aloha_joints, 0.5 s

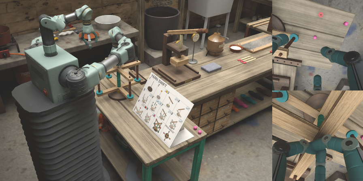R joints 95 -5 -94 66 -121 106 138, 540 100 1012, 7 -1 -100, 17 99 0, 0, tips 0 -6 132, 8 -8 129, 4 4 128. L joints 95 60 -77 94 -138 136 108, 487 390 1092, -1 0 -100, -57 82 0, 82, tips 0 15 147, 56 -33 147, -57 -33 146. Torso joints 401. Base. Camera -490 -1278 1959, 54 63 -56, 76 -65 -1
[1.652, 1.044, -1.342, 1.645, -2.401, 2.379, 1.892, 0.57, 0.000, 0.015, 0.147, 0.056, -0.033, 0.147, -0.057, -0.033, 0.146, 1.661, -0.094, -1.634, 1.156, -2.116, 1.846, 2.402, 0.00, 0.000, -0.006, 0.132, 0.008, -0.008, 0.129, 0.004, 0.004, 0.128, 0.401, 0.000, 0.000, 0.000]

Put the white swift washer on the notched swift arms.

[1.653, 1.041, -1.342, 1.646, -2.402, 2.381, 1.896, 0.57, 0.000, 0.016, 0.147, 0.056, -0.033, 0.147, -0.056, -0.033, 0.147, 1.678, -0.097, -1.629, 1.153, -2.107, 1.859, 2.394, 0.12, 0.000, 0.010, 0.120, -0.016, -0.010, 0.112, 0.017, -0.009, 0.113, 0.401, 0.000, 0.000, 0.001]
